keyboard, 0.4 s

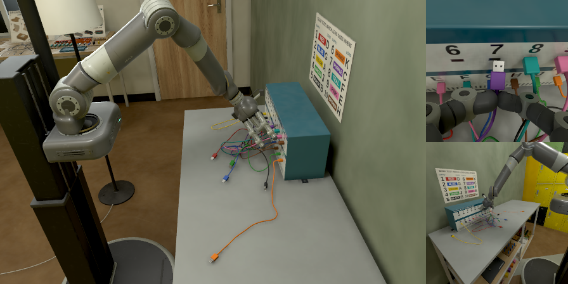R 188 751 1206, 67 74 -11, -9 -7 -99, 0, tips 0 -11 159, 30 109 169, 0 9 162, -30 109 168. Base. Camera 893, -3 55 83, 100 5 0

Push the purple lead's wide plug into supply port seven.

> d3 f3 w3
